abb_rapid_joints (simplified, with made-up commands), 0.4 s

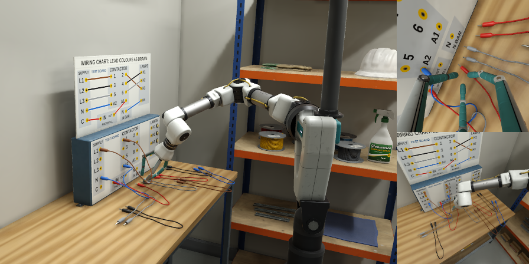R joints 108 57 -122 99 -120 57 77, 655 -357 907, 53 -21 -82, -76 30 -57, 28, tips 0 -20 200, 18 10 200, -18 10 200. Torso joints 364. Base. Camera 269 1229 1525, 10 -97 -24, -99 -11 5
MoveAbsJ [107.8,56.9,-122.0,98.8,-120.4,57.3,76.6], v10, fine, tool0;
g_MoveTo 27.6;
Set_thumb [0.0,-20.1,199.5];
Set_index [17.6,9.9,199.6];
Set_middle [-17.6,10.2,199.8];
Set_torso [364.2];
Set_base [0.0,0.0,0.0];

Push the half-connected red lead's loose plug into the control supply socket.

MoveAbsJ [106.8,56.5,-122.1,96.8,-120.3,55.8,75.7], v20, fine, tool0;
g_MoveTo 27.4;
Set_index [17.5,9.8,199.7];
Set_middle [-18.2,10.6,199.8];
Set_base [-0.2,0.1,0.0];
